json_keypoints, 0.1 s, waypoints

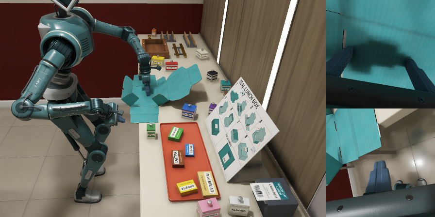R 314 -302 839, 49 46 -74, -2 -84 -54, 0. L 457 19 836, 12 0 -99, -3 -100 0, 100. Base. Camera 424 -1437 1678, 7 83 -56, 100 -7 2
{"right": {"points": [255.8, -357.4, 927.9, 314.5, -293.4, 844.5, 314.1, -310.2, 833.7]}, "left": {"points": [443.1, 19.2, 954.9, 455.3, -41.1, 835.8, 458.8, 78.6, 835.7]}, "base": [0.0, 0.0, 0.000]}

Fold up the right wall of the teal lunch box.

{"right": {"points": [265.8, -327.8, 879.4, 336.9, -265.2, 805.0, 336.1, -281.6, 793.2]}, "left": {"points": [441.8, 20.7, 943.6, 452.9, -39.7, 824.5, 458.2, 79.6, 824.3]}, "base": [0.2, 0.4, 0.000]}
